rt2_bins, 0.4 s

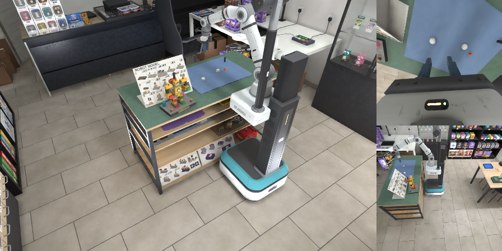R 606 111 266, 0 0 -100, 50 -87 0, 39. Base. Camera -994 1189 1120, 66 -36 -65, -51 -86 -4

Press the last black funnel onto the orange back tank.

0 164 49 108 129 127 122 164 128 128 128
